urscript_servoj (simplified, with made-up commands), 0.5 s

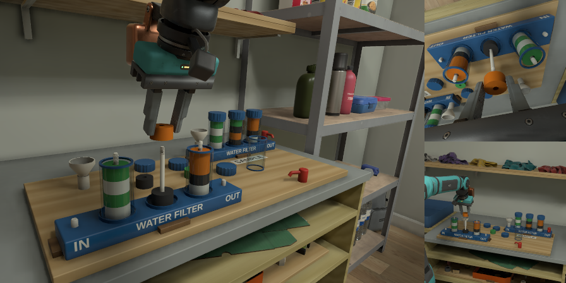R joints 8 -22 119 1 61 -3, 509 -57 179, 37 -3 -93, 9 100 0, 36. Camera 144 185 267, 70 -67 -25, -68 -73 5
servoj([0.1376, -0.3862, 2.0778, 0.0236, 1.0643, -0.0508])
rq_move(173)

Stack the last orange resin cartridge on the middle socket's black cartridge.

servoj([0.1393, -0.3888, 2.1029, 0.0213, 1.0448, -0.0523])
rq_move(189)
